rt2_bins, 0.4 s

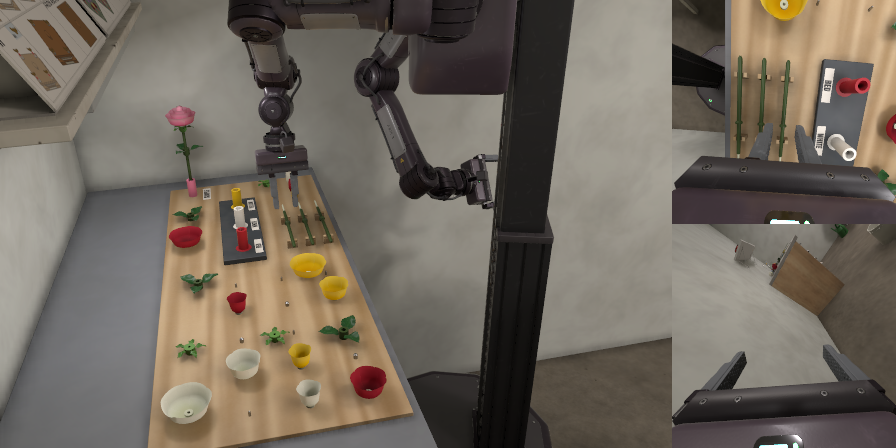R -101 -292 883, -82 -55 -18, -21 58 -79, 110. L 408 44 961, -6 16 -99, 94 35 0, 31. Base. Camera 71 1252 1552, 16 -87 -46, -99 -16 -4

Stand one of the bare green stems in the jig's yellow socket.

0 128 128 128 128 128 128 0 128 129 123 129 128 128 186 128 128 128
